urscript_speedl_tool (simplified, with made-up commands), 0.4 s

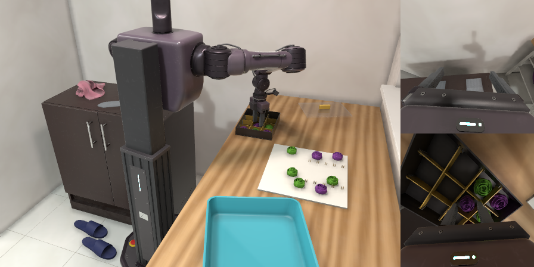R 277 765 1508, 0 100 0, 41 0 -91, 47. L -176 576 1886, 22 66 72, 88 18 -44, 110. Base. Camera 809, -1 48 88, 100 2 0

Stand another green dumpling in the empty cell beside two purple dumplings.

right: speedl(in_tool([0.001, -0.002, -0.033, 0.00, 0.00, 0.00]), a=5)
right: rq_move(151)
left: speedl(in_tool([0.000, 0.000, 0.000, 0.00, 0.00, 0.00]), a=5)
left: rq_move(0)
set_base([0.000, 0.000, 0.000])
